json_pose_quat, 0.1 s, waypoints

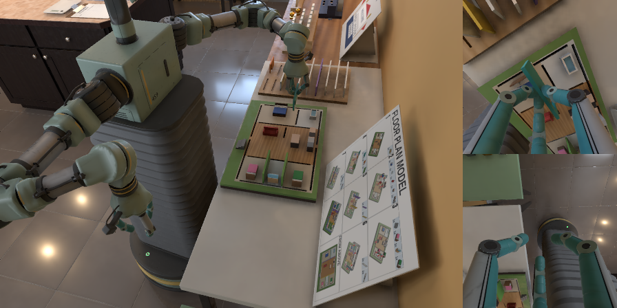R 280 -432 210, 0 0 -100, -91 42 0, 44, tips 0 -30 147, 26 15 147, -26 15 147. L 472 358 131, 2 5 -100, 99 12 3, 1, tips 0 11 145, 5 -5 144, -5 -5 144. Base. Camera 726 -774 928, -32 64 -70, 92 38 -8
{"right": {"position": [0.280, -0.432, 0.210], "rotation": [0.001, 0.539, -0.842, -0.002], "gripper": 0.044, "thumb": [0.000, -0.030, 0.147], "index": [0.026, 0.015, 0.147], "middle": [-0.026, 0.015, 0.147]}, "left": {"position": [0.472, 0.358, 0.131], "rotation": [0.008, -0.665, -0.747, -0.027], "gripper": 0.001, "thumb": [0.000, 0.011, 0.145], "index": [0.005, -0.005, 0.144], "middle": [-0.005, -0.005, 0.144]}, "base": [0.000, 0.000, 0.000]}

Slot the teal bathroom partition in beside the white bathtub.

{"right": {"gripper": 0.043, "index": [0.025, 0.015, 0.147]}, "left": {"position": [0.491, 0.333, 0.099], "rotation": [0.009, -0.663, -0.748, -0.030], "gripper": 0.024, "thumb": [0.000, -0.013, 0.130], "index": [-0.020, 0.012, 0.121], "middle": [0.020, 0.012, 0.121]}}
